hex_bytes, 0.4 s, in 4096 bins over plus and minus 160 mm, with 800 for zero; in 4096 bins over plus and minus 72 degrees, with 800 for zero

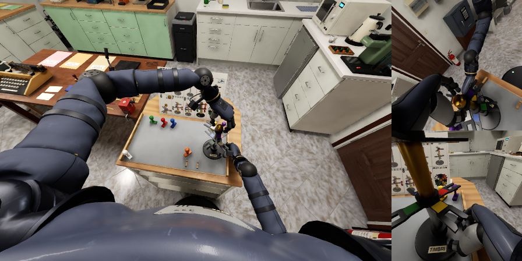R 147 687 308, -55 78 30, 47 -1 88, 21, tips 18 22 124, 16 72 125, 6 44 73, -10 41 65, -21 40 59. L 106 475 327, -1 100 -1, -89 0 46, 41, tips 15 -19 124, 24 -75 125, 7 -75 125, -10 -40 64, -21 -39 57. Base. Head 8 57. Camera 716, 0 84 54, 100 0 0

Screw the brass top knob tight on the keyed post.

800800800800800800BFF8008008008008008008008008008008008008008008007F77FB7F67FE7FC4A19118008008008008008008008008008007FA8117FD801814800800800800800
